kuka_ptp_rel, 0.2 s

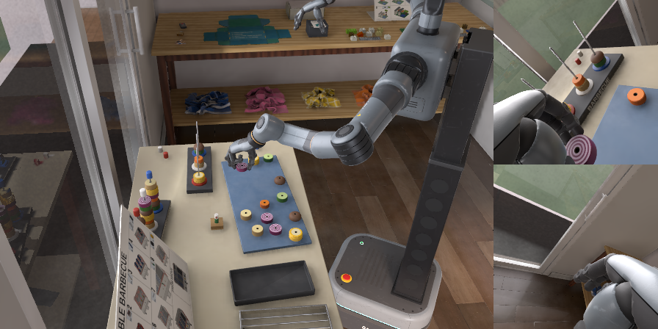R joints 50 92 -32 109 -98 71 -146, 541 -271 393, 0 0 -100, 100 0 0, 96, tips 17 -13 122, 29 106 123, 6 107 125, -18 107 121. L joints 9 79 -40 115 30 -45 64, 531 360 110, 0 0 -100, -99 -11 0, 35, tips 17 -21 123, 26 -73 125, 6 -72 124, -13 -41 58. Torso joints 735. Base. Camera -119 1554 1121, 38 -71 -60, -89 -46 -1

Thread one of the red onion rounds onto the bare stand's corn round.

R: PTP_REL {A1 -0.21, A2 0.40, A3 0.16, A4 0.25, A5 0.25, A6 -0.21, A7 0.04}
L: PTP_REL {A1 7.15, A2 -0.38, A3 -0.13, A4 -4.10, A5 8.54, A6 -1.87, A7 -6.51}
L: GRIP(20.1)
